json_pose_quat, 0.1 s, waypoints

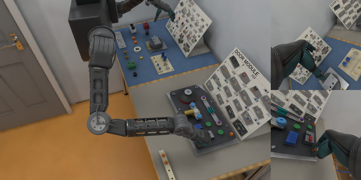R 455 -562 60, 4 -3 -100, 98 -17 4, 1, tips 15 36 124, 16 57 125, 6 45 63, -10 43 55. L 418 250 254, 0 -1 -100, -98 20 -1, 96, tips 15 12 123, 21 -106 124, 4 -106 125, -13 -107 122. Base. Camera 161 -1026 1097, 0 64 -77, 99 -10 -8
{"right": {"position": [0.455, -0.562, 0.060], "rotation": [0.024, 0.765, 0.643, 0.004], "gripper": 0.001, "thumb": [0.015, 0.036, 0.124], "index": [0.016, 0.057, 0.125], "middle": [0.006, 0.045, 0.063], "ring": [-0.010, 0.043, 0.055]}, "left": {"position": [0.418, 0.250, 0.254], "rotation": [0.001, 0.633, -0.774, 0.004], "gripper": 0.096, "thumb": [0.015, 0.012, 0.123], "index": [0.021, -0.106, 0.124], "middle": [0.004, -0.106, 0.125], "ring": [-0.013, -0.107, 0.122]}, "base": [0.000, 0.000, 0.000]}

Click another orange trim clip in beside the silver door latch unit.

{"right": {"position": [0.451, -0.560, 0.051], "rotation": [0.017, 0.766, 0.643, 0.001], "gripper": 0.000, "thumb": [0.015, 0.045, 0.122], "index": [0.017, 0.049, 0.123], "ring": [-0.010, 0.042, 0.056]}, "left": {"position": [0.417, 0.252, 0.254], "rotation": [-0.001, 0.638, -0.770, 0.002]}}
